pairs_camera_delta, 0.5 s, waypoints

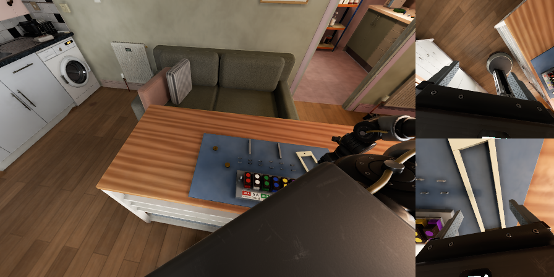R 563 151 732, 0 64 76, 100 -7 6, 104. L -577 51 182, 0 64 76, 88 -37 31, 110. Base. Head -29 50. Camera 740, 0 -64 -76

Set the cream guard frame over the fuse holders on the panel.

R: position x=+4 y=+39 z=+46 rotation rx=+0.1 ry=+0.2 rz=-0.1 | L: position x=+0 y=+0 z=+0 | base forward=+0 left=+0 turn_left=+0.0
